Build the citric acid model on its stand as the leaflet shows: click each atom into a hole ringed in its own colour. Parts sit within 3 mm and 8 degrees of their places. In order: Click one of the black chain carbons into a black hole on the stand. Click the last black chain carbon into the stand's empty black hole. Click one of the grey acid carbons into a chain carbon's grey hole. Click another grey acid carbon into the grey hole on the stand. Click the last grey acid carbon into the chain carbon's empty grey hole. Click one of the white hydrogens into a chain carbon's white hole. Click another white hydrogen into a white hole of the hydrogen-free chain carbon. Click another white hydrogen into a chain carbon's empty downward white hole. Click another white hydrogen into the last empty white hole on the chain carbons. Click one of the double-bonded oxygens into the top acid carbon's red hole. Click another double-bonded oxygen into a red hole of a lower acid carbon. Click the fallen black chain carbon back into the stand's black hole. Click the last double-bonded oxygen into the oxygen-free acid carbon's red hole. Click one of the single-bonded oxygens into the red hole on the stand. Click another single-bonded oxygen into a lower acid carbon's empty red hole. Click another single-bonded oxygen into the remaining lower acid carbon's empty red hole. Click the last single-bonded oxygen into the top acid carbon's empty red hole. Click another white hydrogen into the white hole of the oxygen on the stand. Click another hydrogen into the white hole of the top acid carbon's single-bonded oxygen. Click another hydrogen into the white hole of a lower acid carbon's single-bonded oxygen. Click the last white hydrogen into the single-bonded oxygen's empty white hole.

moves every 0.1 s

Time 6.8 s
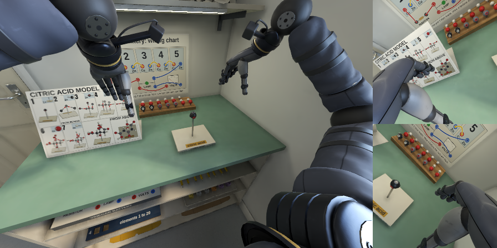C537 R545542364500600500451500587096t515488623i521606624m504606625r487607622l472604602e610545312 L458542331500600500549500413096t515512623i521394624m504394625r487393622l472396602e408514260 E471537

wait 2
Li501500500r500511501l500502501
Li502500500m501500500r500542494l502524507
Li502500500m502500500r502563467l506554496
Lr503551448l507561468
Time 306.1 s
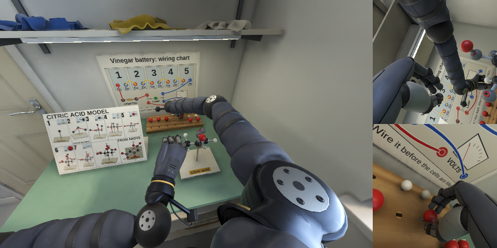C538 R491630438526594521515474595024t515527625i524566625m506565626r490540566l479539559e529560350 L489581322473538588445569453004t515463624i523444626m506444625r490460566l478461560e409587253 E458538

Rt500501500i500499500m500499500
Rt500506498i500499499m500498498r500500499l500500499
Rt501510497i499497499m500497498r500500497l500500497
Rl501500497
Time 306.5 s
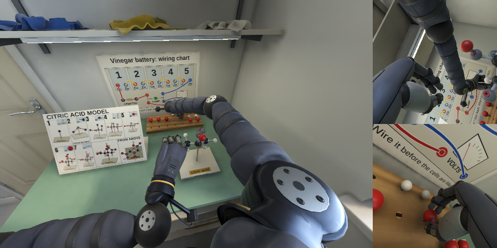C538 R491630438526594521515474595023t515528624i524565625m506564625r490540566l479539559e529560350 L489581322473538588445569453004t515463624i523444626m506444625r490460566l478461560e409587253 E458538

Ri499495499m500496499r500500497
Rr500500497l501501498
Rl500500498
R500499499r500500497l500500498
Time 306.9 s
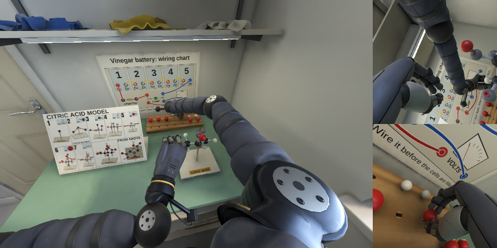C538 R491630437526594521515474595022t516529624i523566625m506564625r490540561l479540555e529560350 L489581322473538588445569453004t515463624i523444626m506444625r490460566l478461560e409587253 E458538

R500492499r500500497l500500498
R500485500
R500481500t500507499r500501497l500501498
R500482499
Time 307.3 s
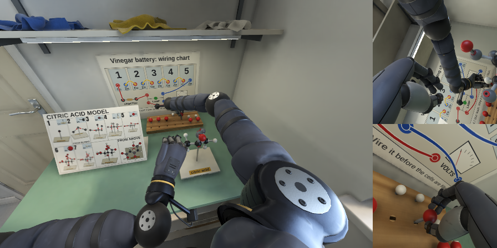C538 R491625437526594521515474596022t515529624i523565625m506564625r490540558l479540553e531557350 L489581322473538588445569453004t515463624i523444626m506444625r490460566l478461560e409587253 E458538

R501489500
R500496500
Rt500508498r500501499l500501499
hold
R500499500500500501500 L500500500
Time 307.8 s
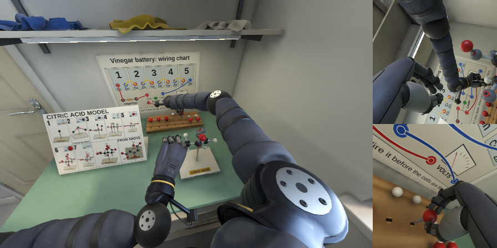C538 R491622437526594521515474595022t515528624i523565625m506564625r490541557l478541551e532556350 L489581322473538588445569453004t515463624i523444626m506444625r490460566l478461560e409587253 E458538

R500497501498501505500r499502499 L502501503497502496500
R500494503496502511500e508495501 L504502508495504492500
R501492506494503518500e513495501 L506504514492507488500e499501498
R501493508493504523500e517498501 L508505518490510483500e496503496
